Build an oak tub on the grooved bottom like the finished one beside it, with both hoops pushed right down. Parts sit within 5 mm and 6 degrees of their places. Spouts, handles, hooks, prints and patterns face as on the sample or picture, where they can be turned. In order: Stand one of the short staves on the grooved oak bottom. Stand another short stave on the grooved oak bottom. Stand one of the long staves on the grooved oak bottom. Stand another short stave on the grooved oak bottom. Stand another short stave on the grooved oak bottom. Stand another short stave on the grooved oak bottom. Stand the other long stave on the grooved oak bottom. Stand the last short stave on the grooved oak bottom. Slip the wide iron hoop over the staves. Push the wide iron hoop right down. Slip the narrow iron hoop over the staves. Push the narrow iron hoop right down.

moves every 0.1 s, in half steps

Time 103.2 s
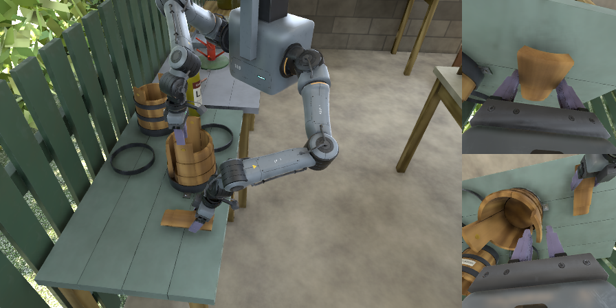C541 R456674473503600499490499401030e449582549 L466727425454589509486503401073e568661440

R500456493493490489500 L497432512522516510500
R496460491492488486500 L495428516527518513500e499468490
R495462488490488485500 L499428518528520516500e501458487
R493466484490488485500 L498428520528520516500e498456487
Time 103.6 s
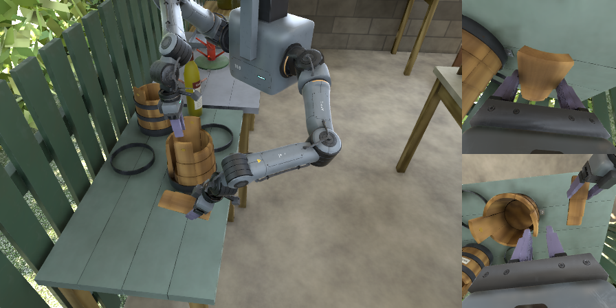C541 R455665471513599493498493400030e445579554 L466711429449580532471519406073e568654438

R491470483490488485500 L500434523528520516500e495458488
R490474482490488485500 L499436525528520516500e492464493
R489476480490488485500 L499440525528520516500e489464496
R487482479490490485500 L500446528528520516500e486468496
